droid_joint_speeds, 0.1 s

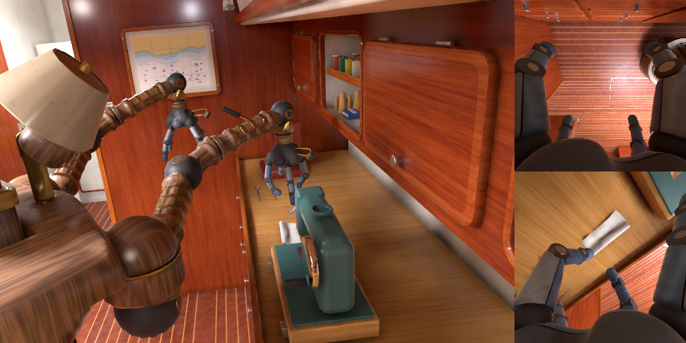R joints -45 103 83 57 83 103 31, 822 -23 1052, 0 0 -100, -71 71 0, 40, tips 0 -30 179, 146 0 158, 0 30 179, -145 0 159. L joints 48 111 -81 59 104 -108 105, 780 468 1147, 0 0 -100, 0 -100 0, 195, tips 0 110 179, 110 0 179, 0 -110 179, -110 0 179. Torso joints 152. Camera -249 -853 1618, 70 63 -34, 65 -76 -8

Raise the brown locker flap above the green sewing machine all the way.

[-0.28, 0.03, -0.18, 0.43, -0.07, -0.16, -0.02, 0.77, 0.000, -0.032, 0.001, 0.000, 0.000, 0.000, 0.000, 0.031, 0.000, 0.000, 0.000, 0.000, 0.02, 0.00, 0.01, 0.02, 0.01, 0.00, 0.01, 0.00, 0.000, 0.000, 0.000, 0.000, 0.000, 0.000, 0.000, 0.000, 0.000, 0.000, 0.000, 0.000, 0.001]
